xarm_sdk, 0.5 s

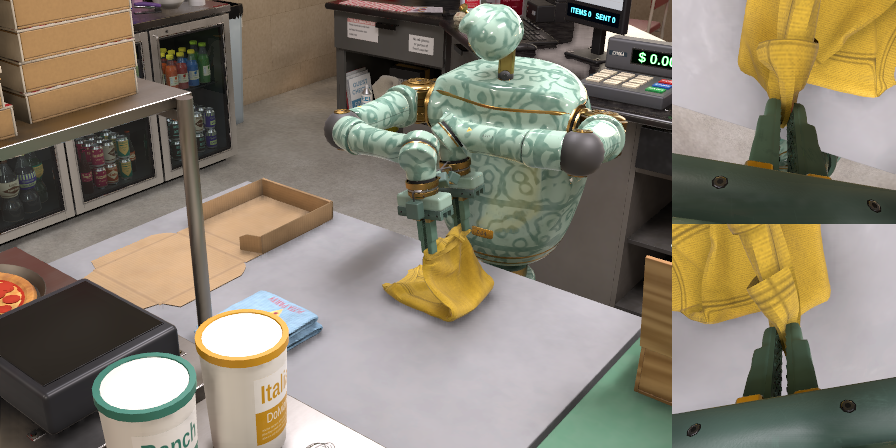R 504 42 1003, 3 17 -99, 9 98 17, 6. L 370 48 1005, 2 18 -98, -7 -98 -18, 8. Base. Camera 1886 806 1810, -73 -53 -43, -58 81 -1
right.set_servo_cartesian([504.4, 41.7, 1003.5, 170.1, 0.6, 174.8])
right.set_gripper_position(48)
left.set_servo_cartesian([370.2, 48.4, 1005.5, -169.3, -0.2, -4.2])
left.set_gripper_position(60)
base.move(0.0, 0.0, 0.0)

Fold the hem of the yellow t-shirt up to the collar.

right.set_servo_cartesian([504.6, 43.4, 1003.3, 170.3, 0.6, 174.8])
left.set_servo_cartesian([370.4, 50.1, 1005.3, -169.5, -0.2, -4.2])
left.set_gripper_position(53)
base.move(0.1, 1.1, 0.0)
